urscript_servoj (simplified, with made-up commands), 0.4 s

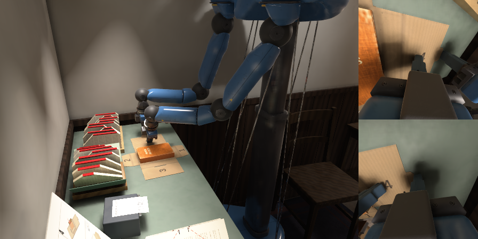R joints 5 12 86 -1 -98 -7, 506 -258 12, 0 -2 -100, 2 -100 2, 0. L joints -32 23 65 25 -73 28, 500 -152 16, 1 -49 -87, 2 -87 49, 0. Torso joints 830. Base. Camera 714 1065 680, -27 -87 -41, -95 30 -1
right: servoj([0.0873, 0.2008, 1.5040, -0.0213, -1.7043, -0.1138])
right: rq_move(255)
left: servoj([-0.5528, 0.4050, 1.1305, 0.4449, -1.2742, 0.4958])
left: rq_move(255)
set_torso([0.830])
set_base([0.000, 0.000, 0.0000])

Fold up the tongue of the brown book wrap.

right: servoj([0.1105, 0.2091, 1.5122, 0.0413, -1.7325, -0.1246])
left: servoj([-0.5525, 0.4078, 1.1123, 0.4471, -1.2639, 0.4903])
left: rq_move(254)
set_base([0.000, 0.000, 0.0003])
